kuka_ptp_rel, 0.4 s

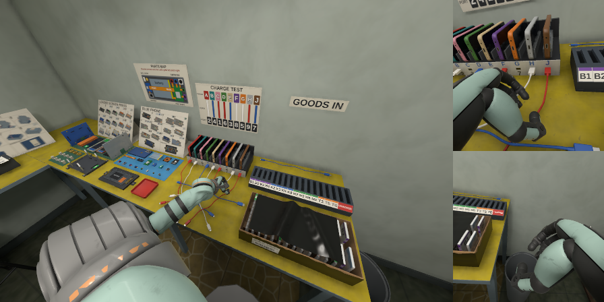R joints -6 63 6 128 88 -64 60, 381 -285 1014, 2 57 -82, 100 -3 0, 14, tips 14 21 91, 14 58 92, 6 37 62. L joints -10 33 3 113 29 -62 94, 419 395 867, 45 -35 -82, -61 -79 0, 13, tips 14 -21 90, 14 -58 91, 6 -37 63. Torso joints 318. Base. Head 43 35. Camera 84 60 1461, 56 56 -61, 69 -73 -4

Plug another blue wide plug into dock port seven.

L: PTP_REL {A1 -2.66, A2 11.71, A3 -5.90, A4 -2.98, A5 11.88, A6 16.20, A7 -15.75}
L: GRIP(13.7)
